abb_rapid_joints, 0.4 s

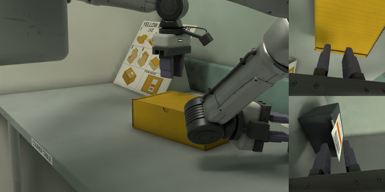R joints 80 11 -133 96 9 -106 49, 564 -122 79, 90 -41 -14, 12 -6 99, 26. L joints 83 43 -96 95 84 -80 -28, 550 230 144, 0 0 -100, -99 -16 0, 26. Torso joints 357. Base. Camera -137 -636 336, 55 80 -23, 82 -57 0
T_ROB_R: MoveAbsJ [80.4,11.1,-133.4,95.9,8.6,-105.8,49.0], vmax, fine, tool0;
T_ROB_R: g_MoveTo 26.4;
T_ROB_L: MoveAbsJ [83.0,43.1,-95.6,95.4,84.0,-80.0,-27.6], vmax, fine, tool0;
T_ROB_L: g_MoveTo 26.1;
Set_torso [356.9];
Set_base [0.0,0.0,0.0];

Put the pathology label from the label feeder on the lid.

T_ROB_R: MoveAbsJ [79.0,13.1,-131.0,94.1,5.4,-103.4,46.1], vmax, fine, tool0;
Set_base [-0.2,-0.1,0.0];
